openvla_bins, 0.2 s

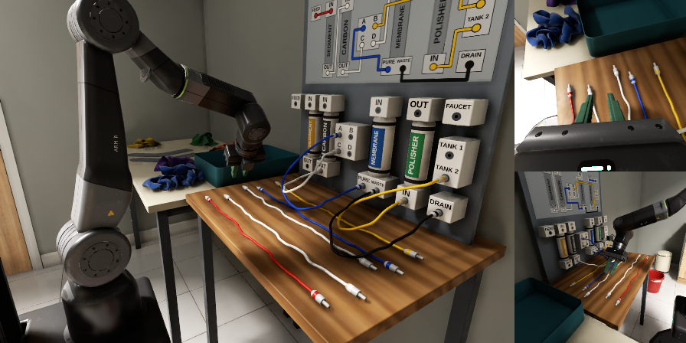R -56 3 924, -21 56 80, 94 -11 32, 26. Base. Camera 1171, -1 -96 -29

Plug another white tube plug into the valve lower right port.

107 141 146 127 106 121 60 128 128 128
